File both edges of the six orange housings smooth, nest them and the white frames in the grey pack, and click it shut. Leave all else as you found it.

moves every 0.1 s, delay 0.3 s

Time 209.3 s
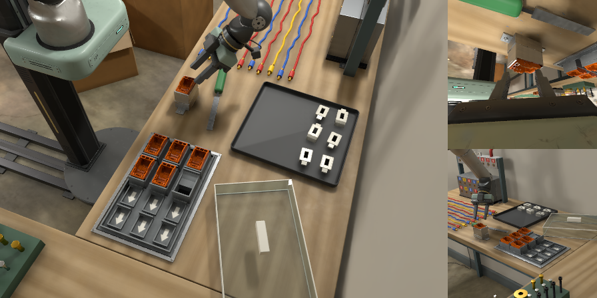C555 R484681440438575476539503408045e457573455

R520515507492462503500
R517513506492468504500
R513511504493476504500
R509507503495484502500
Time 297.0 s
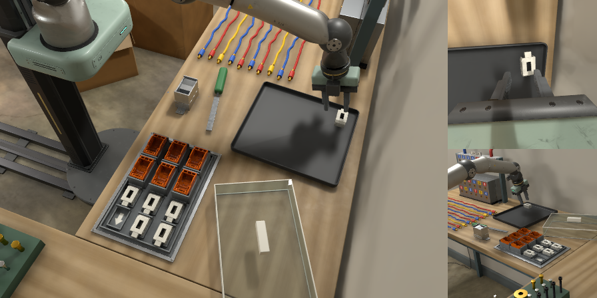C555 R581691418526596490591472468040e479614445

hold
hold
hold
hold
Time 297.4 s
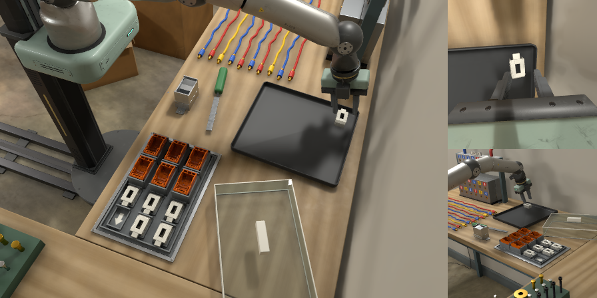C555 R585691417526596490591473468040e484615443

R499508500500501500500
R499515501500502500500
R499517501
R500514500
R500508500
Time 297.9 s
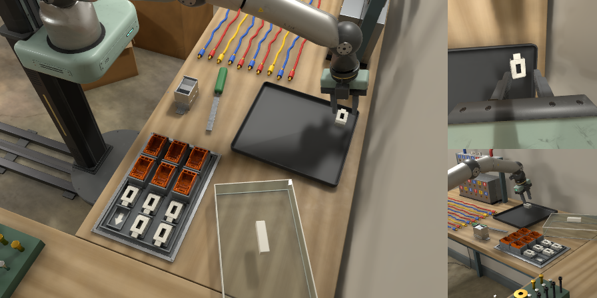C555 R585692417526596490590473467040e484615443

hold
R500500500
hold
R500500500500500500483
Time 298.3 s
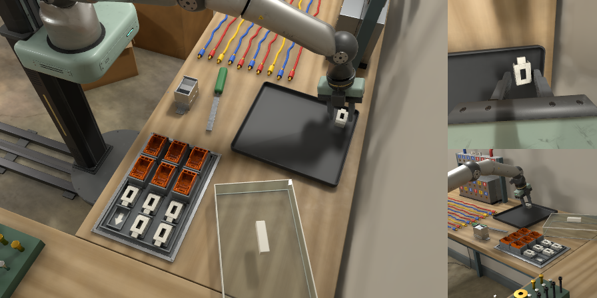C555 R585698417525596490590473466040e485618443

hold
hold
hold
R500499500
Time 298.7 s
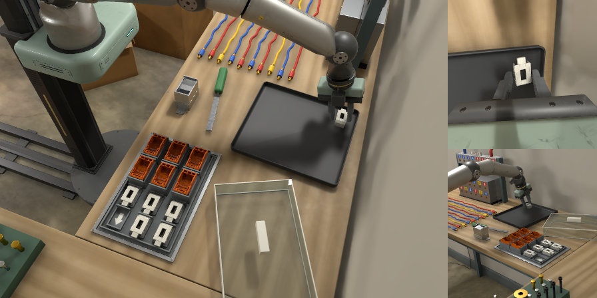C555 R585698417526596490590473466029e485618443

R500491500
R499482499500501500500
R491475495500506499500
R480473490500512499500
R464478482500521499500
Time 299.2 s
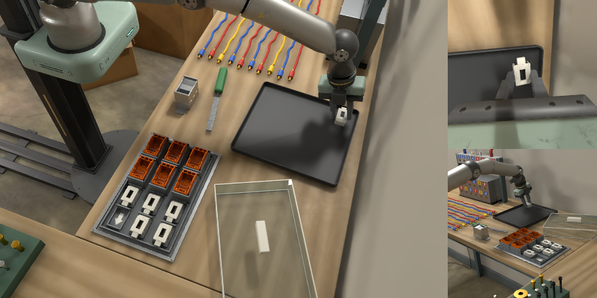C555 R585696417526596490590472466030e485617443

R451488476500530499500
R444492473501534499500
R442494472501535499500
R441496471500536499500
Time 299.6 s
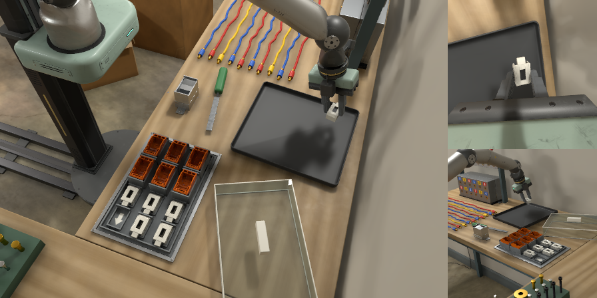C555 R573686411524596483578471445030e479599443

R441496472500536499500
R441497471501536498500
R441499471501536498500
R442500471502536498500
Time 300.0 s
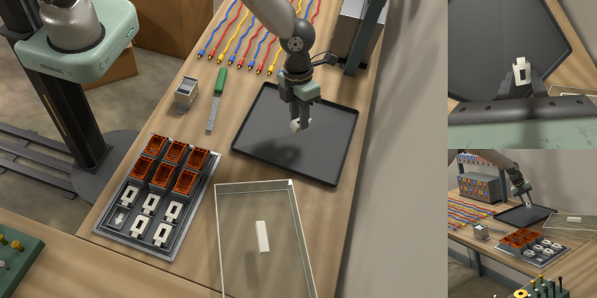C555 R544683396514595472531469410030e468578447

R442500472502536498500
R442500471502536498500
R443500471502536498500
R443501471503536498500
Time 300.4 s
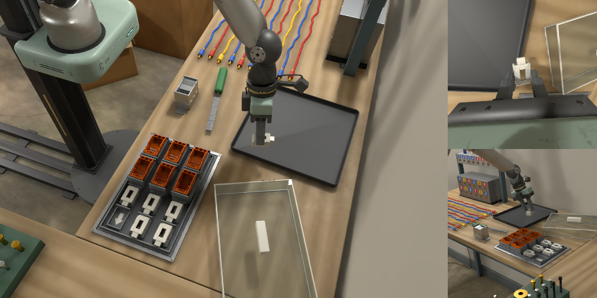C555 R518682383502596471476472407030e463571447

R443502471503535498500
R444503471503535498500
R445503471503535497500
R444505471503535497500
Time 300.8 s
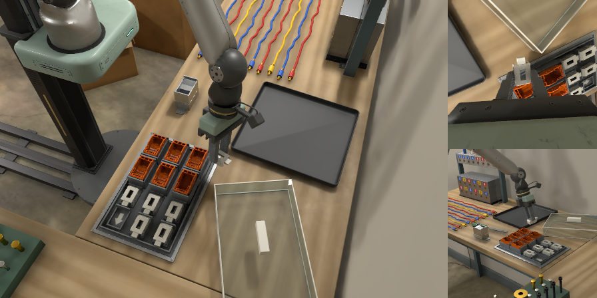C555 R496683371491597476434476428029e459569443

R445505471503534497500
R446506471504534497500
R447507471504533497500
R451508473503531497500e488514471
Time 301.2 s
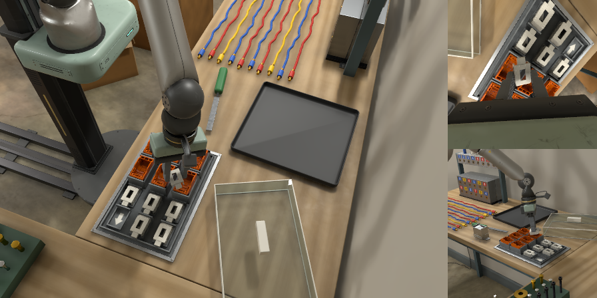C555 R471684358485598487406482472029e455570433

R459507478503526497500
R471505484502519498500
R481504489501512499500
R491502495501506500500
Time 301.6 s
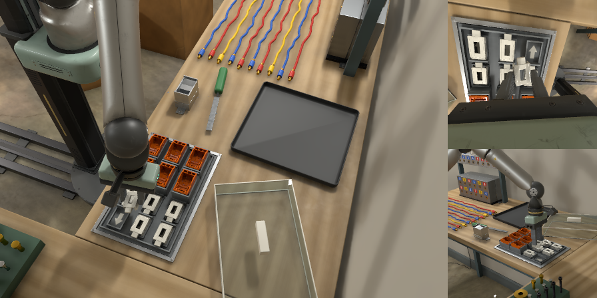C555 R449688346487599500403487520029e449575420

hold
hold
hold
R499507500500498499500
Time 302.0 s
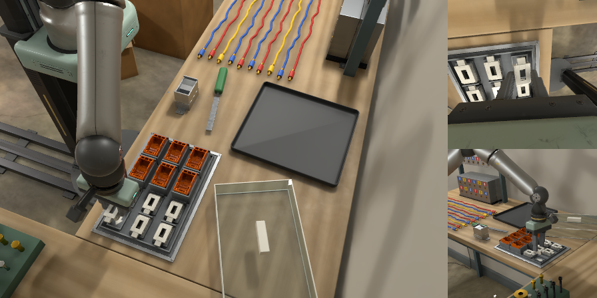C555 R442689342489599504407488535029e445578413

R498514500
R498516500500499500500
R500514500499499500500
R500511500
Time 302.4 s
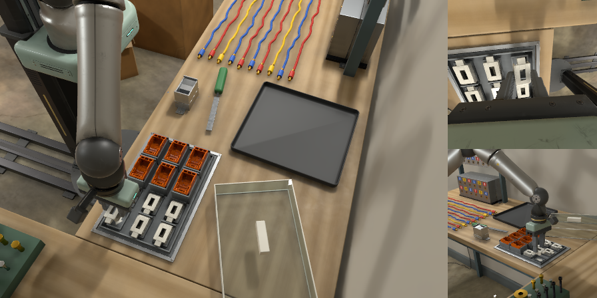C555 R441691342489599504406488533029e445579413

R499506500
R499502501501500501500
R498501501501500502500
R499502500502500507500
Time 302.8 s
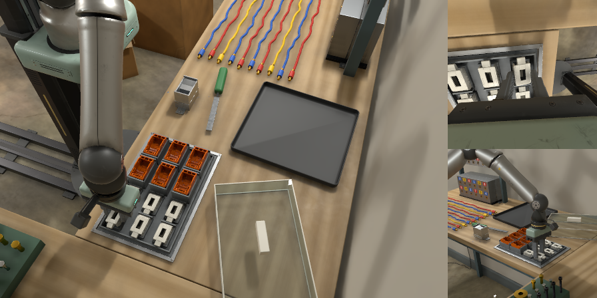C555 R441697342489599503406489532029e446582411

R500503500504500511500
R501504500504500510500
R501503500502500506500
hold
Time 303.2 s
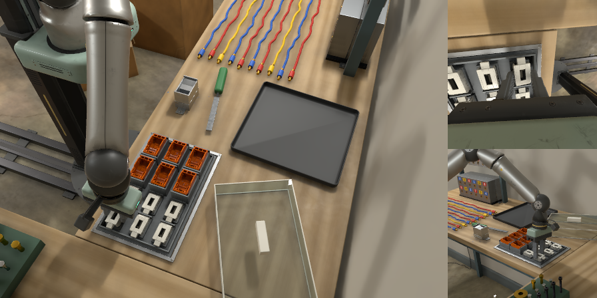C555 R441697342482598506407481532029e448584411

hold
hold
hold
hold
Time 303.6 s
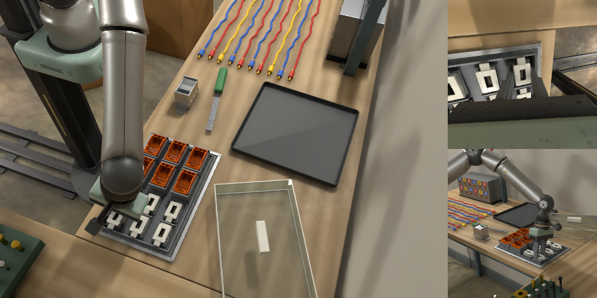C555 R441698342474596509409473531029e453589411

hold
hold
hold
R500501499500500500510
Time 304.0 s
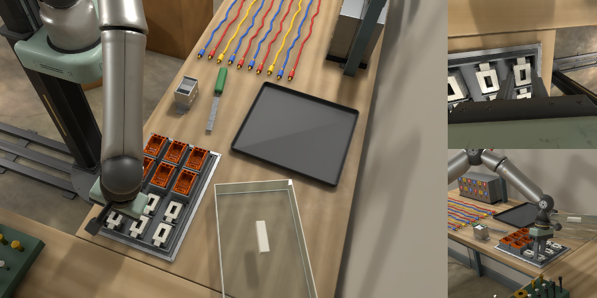C555 R441698342474596509409473531029e453589411

R500501499500500500506
hold
hold
R500495501
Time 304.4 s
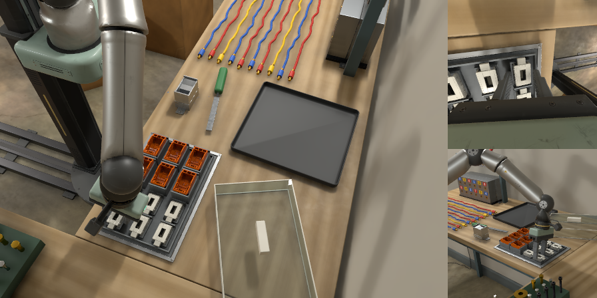C555 R441698342474596509409473532039e453589410

R500486501
R503479499501496499500
R510476497502487498500
R519478496504477497504
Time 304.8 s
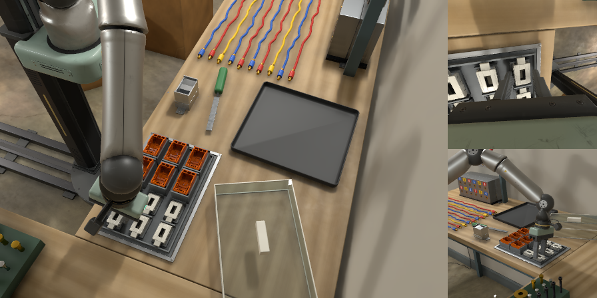C555 R441697342474596509409473531035e453589411

R528485494505466496500
R533491492505460495500
R535494492505457495500
R535494492505456495500
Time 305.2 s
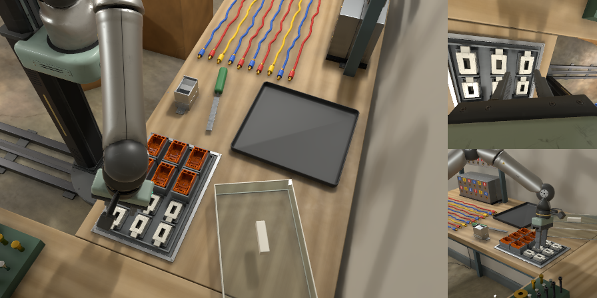C555 R447687341476597506403475505039e450583413

R535495492505456496500
R535495492504456497500
R535496493503457498500
R535497493502456498500
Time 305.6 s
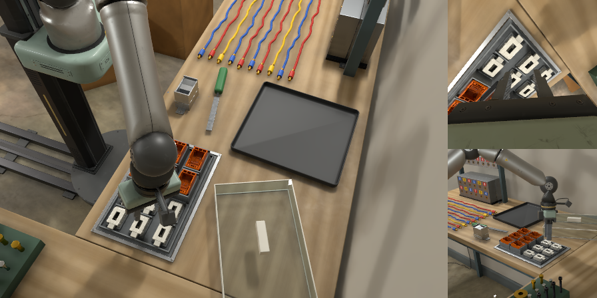C555 R463684337481598500420484442039e448582412

R535497492502456499500
R535497491501456500500
R535498492500456501500
R535498493500456501500
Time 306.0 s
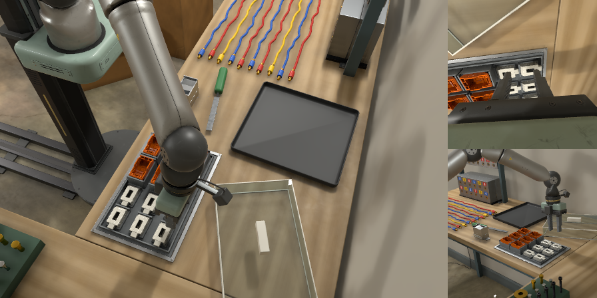C555 R478682334486599493474490404039e447584410

R535498492500456502500
R535498492499456503500
R535499493498456504500
R535500493498456504500
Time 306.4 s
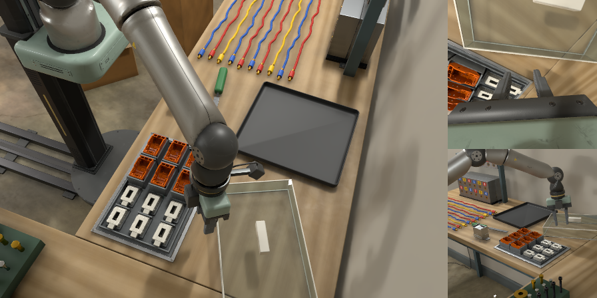C555 R494681331492599486540491409039e449589407

R535501492497456505500
R532501492496459505500
R528501494497465505500
R522501495497473504500
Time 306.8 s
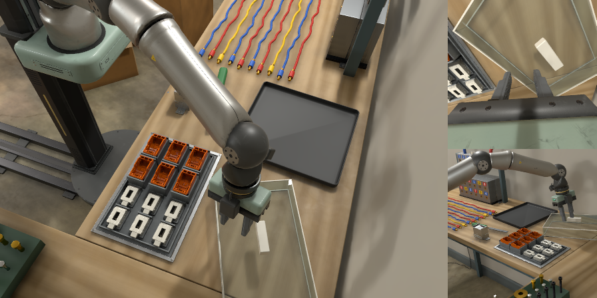C555 R510681328497598480589494455039e452599404

R516502496498481503500
R509500498499489501500
R504501499500495500500
hold
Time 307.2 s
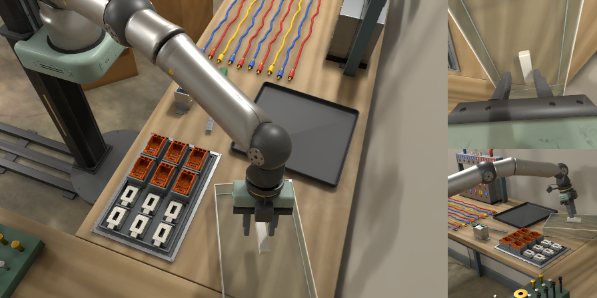C555 R521681325501597475600500502039e457610403

hold
hold
R500507501499501500500
R500514501
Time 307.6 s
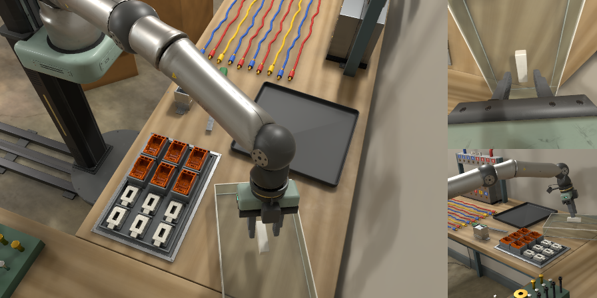C555 R523682325502597475600500510039e458614403

R500516500
R500514500
R500509500
hold
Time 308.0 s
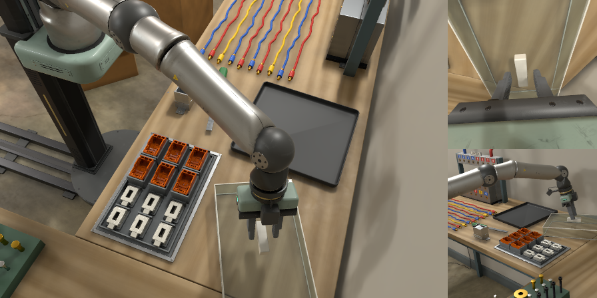C555 R523686325502597474600500509039e458615403

hold
hold
R500500500500500500460
hold
hold
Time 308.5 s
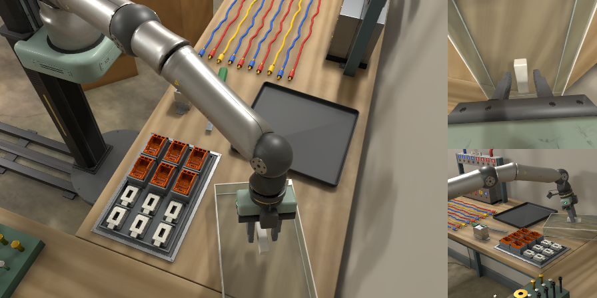C555 R523689325502597474600500509039e458616403

hold
R500496500
R500488500
R496478502500501500500
R489471507500503499500
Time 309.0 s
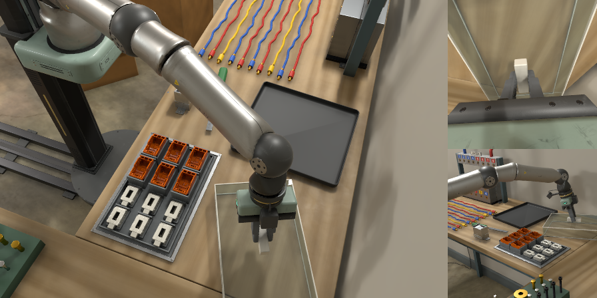C555 R523689325502597474600500509019e458616403

R478471513500505499500
R466476521500507500500e480436516
R457481526500509500500e477436522
R452485530500510500500
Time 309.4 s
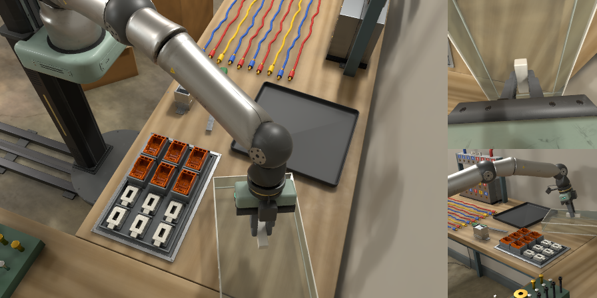C555 R521680326502596474600500507019e456607404

R449489531501511500500
R448492532501511500500
R448496532501511500500
R449500532501511500500
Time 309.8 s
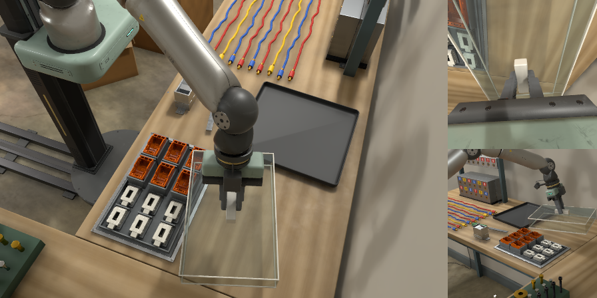C555 R503671337500596473600498494019e446579413

R452504530501510500500
R457506527501509500500
R466507521501507500500
R476505514500505501500
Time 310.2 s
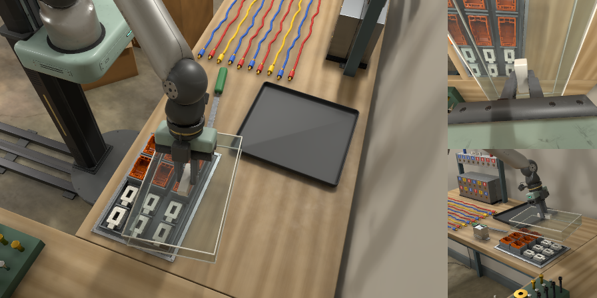C555 R480669350496596474597497477019e434562424

R486503508500503501500
R495501504
hold
R500500500
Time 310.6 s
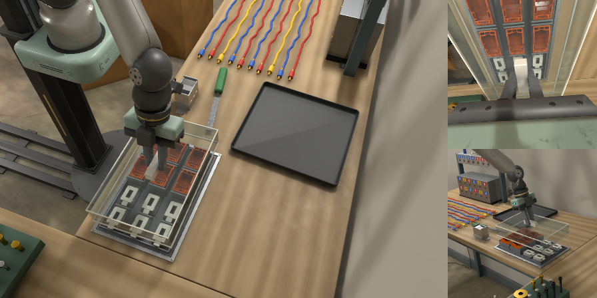C555 R464671360494596474594497466019e429555430

hold
R500503500
R499511501
R499518502500500499500
R500521501
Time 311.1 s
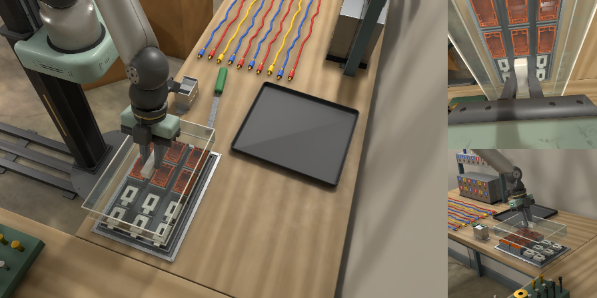C555 R463672361493596475594498465019e428555430

R500521500
R501518500
R500514500
R500508500
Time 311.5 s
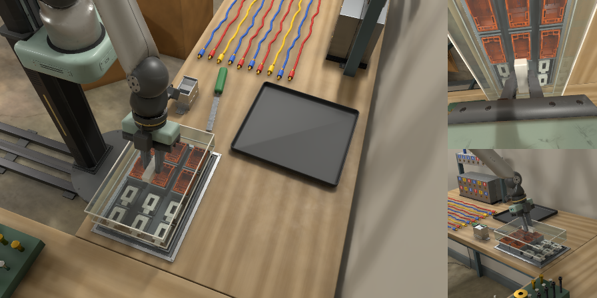C555 R463679361494597475594497465019e430557428

R501504500
R502501500
R502501499500500501500
R502502499501500502500
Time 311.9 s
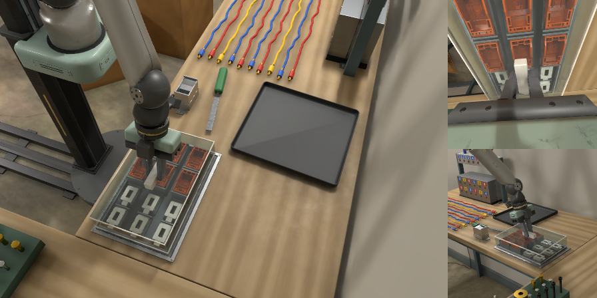C555 R463685361494597475594497465019e433560425

R501503499
R500505500
R499505500500500500500
hold
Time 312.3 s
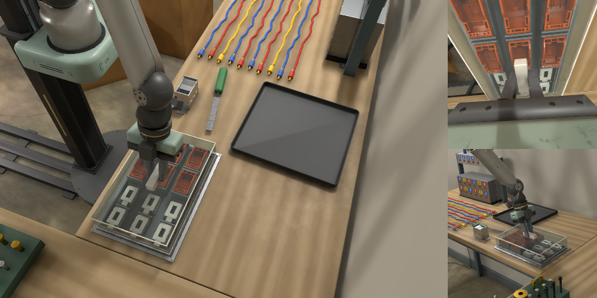C555 R464686361492597475594499465019e435561425

hold
hold
hold
R499507500
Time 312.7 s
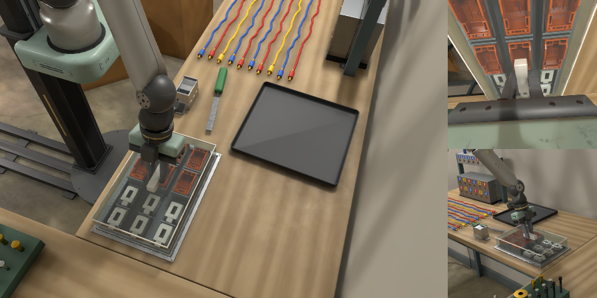C555 R464687361491597475594500465019e436562424

R498512499
R498516499
R498520498
R498520498
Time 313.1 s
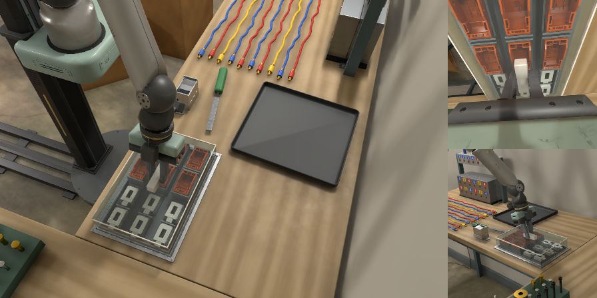C555 R464687361491597475594500465019e436562424

R497519498
R498514499
R498508499
R498502500
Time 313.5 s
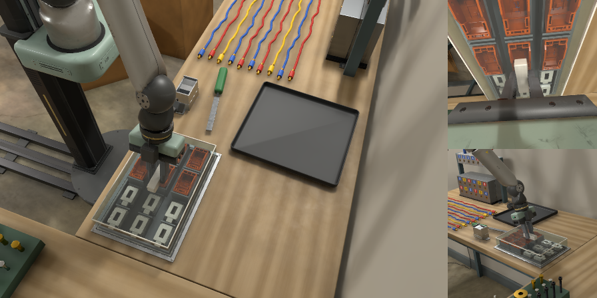C555 R464688361492597475594499466019e436563423

R498498501
R498496501
hold
hold
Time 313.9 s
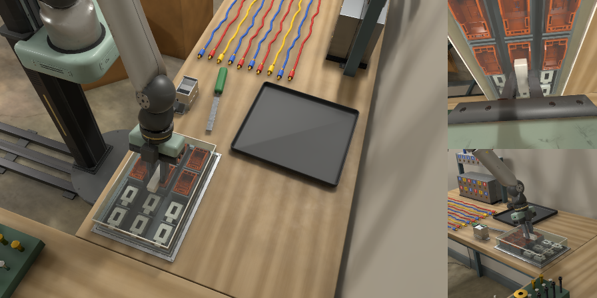C555 R464688361492597475594499466019e435562424

hold
hold
R500501500
R500504500
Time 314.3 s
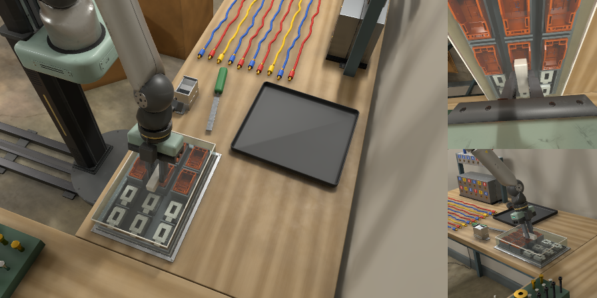C555 R464687361493597475594498466019e435562424

hold
R499502500501500500517
hold
hold
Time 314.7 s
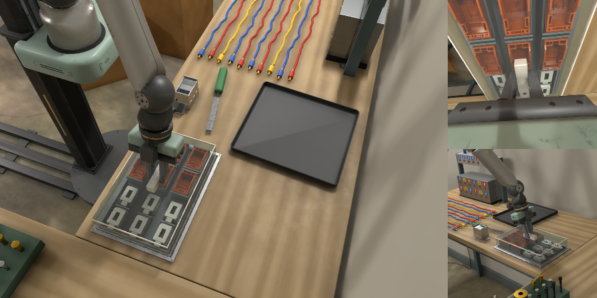C555 R464688361492597475594499466019e435562424

hold
R499500500
R500493500
R501483501
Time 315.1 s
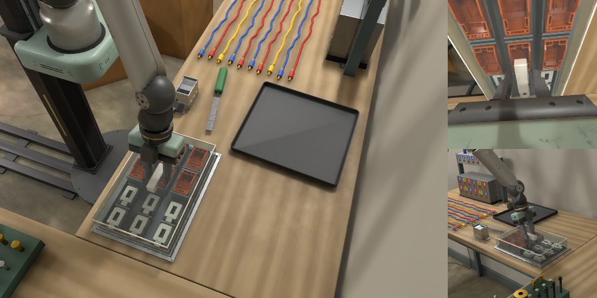C555 R464688361492597476594499466036e435562424

R500471501
R500462501e488483518
R501457502e487482521
R502455503500500500540
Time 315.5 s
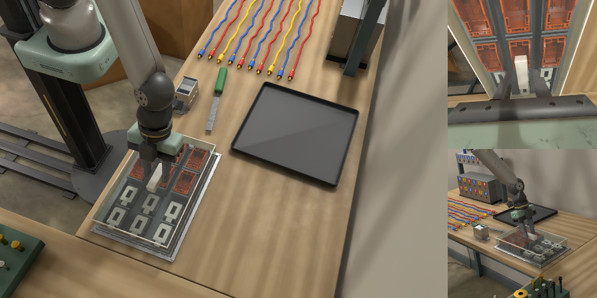C555 R463684361492597476594499466036e433560425

R501451503500500500540
R502449504500500500540
R502450504500500500511
R501456504
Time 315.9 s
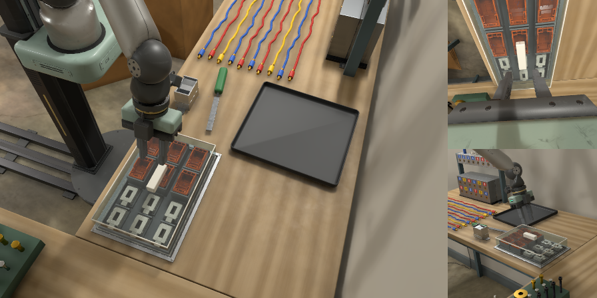C555 R464666361492597476594499466038e427553433

R501468503
R501480501
R501490500
R500497500
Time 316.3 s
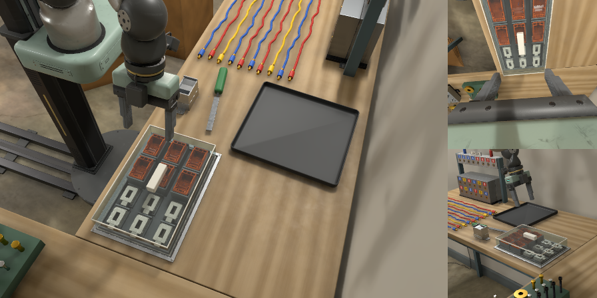C555 R464644363492597476594499466080e420547442

hold
hold
hold
hold
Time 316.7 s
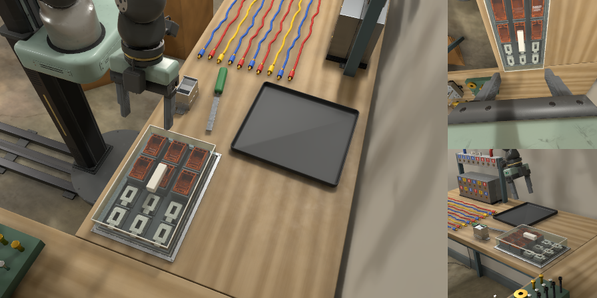C555 R465638364492597476594499466080e418546444

hold
hold
hold
hold
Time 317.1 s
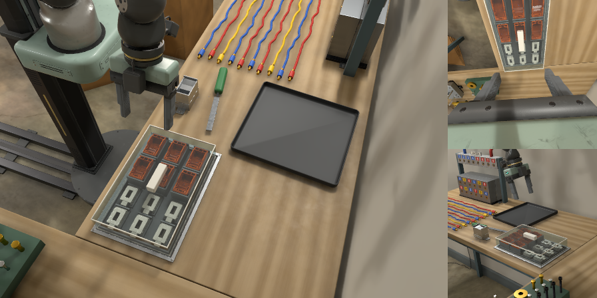C555 R465638364492597476594499466080e418546444

hold
hold
hold
hold
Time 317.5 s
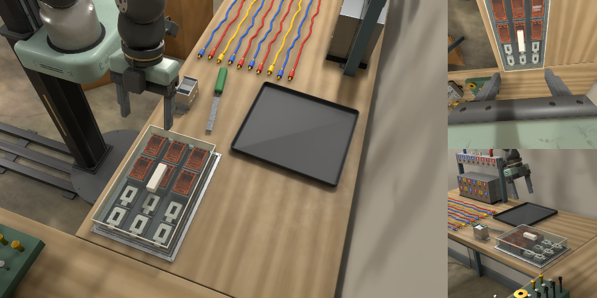C555 R465638364492597476594499466080e418546444

done
